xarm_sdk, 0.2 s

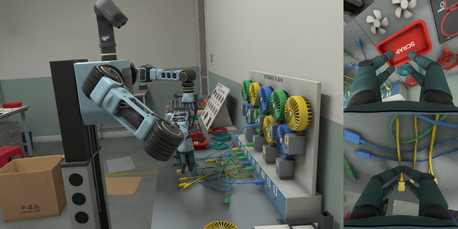R 328 -61 839, 1 0 -100, 27 -96 0, 0, tips 18 -2 130, 19 7 131, -19 15 131, -19 -11 131. L 377 320 964, 0 0 -100, 48 88 0, 26, tips 18 21 131, 19 -21 131, -19 -21 131, -19 21 131. Base. Camera 304 -1063 1288, -2 98 -22, 100 0 -7
right.set_servo_cartesian([328.2, -60.5, 838.8, -180.0, -0.6, 15.6])
right.set_gripper_position(0)
right.move_thumb(18.2, -2.4, 130.3)
right.move_index(18.6, 6.9, 131.2)
right.move_middle(-18.6, 14.8, 130.7)
right.move_ring(-18.6, -11.1, 130.6)
left.set_servo_cartesian([376.9, 320.3, 963.6, 179.8, 0.1, 151.2])
left.set_gripper_position(195)
left.move_thumb(18.5, 21.0, 131.4)
left.move_index(18.6, -20.9, 131.1)
left.move_middle(-18.6, -20.7, 131.2)
left.move_ring(-18.6, 20.9, 131.0)
base.move(0.0, 0.0, 0.0)

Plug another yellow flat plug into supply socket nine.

right.set_servo_cartesian([339.2, -89.5, 868.4, -180.0, -0.5, 34.1])
right.move_thumb(18.3, 30.3, 103.4)
right.move_index(18.6, -38.3, 87.3)
right.move_middle(-18.6, -30.8, 92.2)
right.move_ring(-18.6, 33.2, 91.0)
left.set_servo_cartesian([377.0, 320.5, 963.5, 179.8, 0.0, 151.2])
left.move_thumb(18.4, 20.8, 131.3)
left.move_index(18.6, -21.4, 131.4)
left.move_middle(-18.6, -20.6, 131.2)
base.move(-0.1, 0.1, 0.0)
